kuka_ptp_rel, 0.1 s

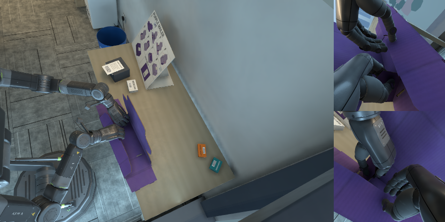R joints 23 10 -50 101 -15 -64 45, 480 21 835, 34 7 -94, 91 21 35, 13, tips 15 34 122, 21 61 124, 4 63 124, -12 66 122, -28 68 109. L joints 30 22 -32 86 54 -59 -62, 527 99 809, 41 1 -91, -18 98 -7, 0, tips 19 -52 118, 16 -62 125, 4 -57 124, -12 -51 120, -24 -54 109. Torso joints 325. Base. Camera 460 -434 1862, 27 44 -86, 94 -30 14

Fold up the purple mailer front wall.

R: GRIP(24.0)
L: GRIP(0.5)
